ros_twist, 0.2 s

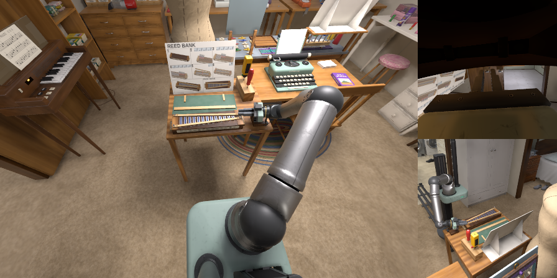R 598 -96 826, 25 95 -19, -97 26 0, 15. Camera 4 143 1448, 57 -5 -82, -10 -100 0

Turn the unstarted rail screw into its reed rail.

twist: {linear: {x: -0.001, y: 0.010, z: 0.027}, angular: {x: -0.02, y: 0.00, z: 0.00}}
gripper: {position: 0.023}
